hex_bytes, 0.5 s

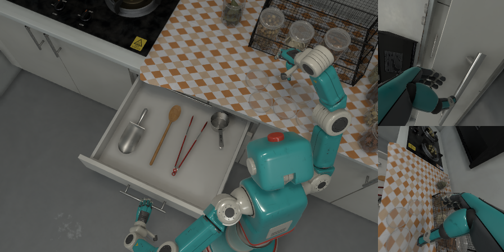R 295 866 545, 0 100 0, -35 0 94, 63, tips 10 -8 81, 14 69 82, 3 70 83, -8 70 80, -19 69 68. L -128 1353 226, -8 82 57, -37 50 -78, 29, tips 10 -12 82, 14 -51 83, 3 -50 83, -9 -51 81, -18 -52 72. Camera 1417, 2 92 38, 100 -2 0

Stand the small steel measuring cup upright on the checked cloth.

8068078028008008000008008008008008008008008008008008008008008008005A05997099FFA48A9588B800800800800800800800800800800800800800800800
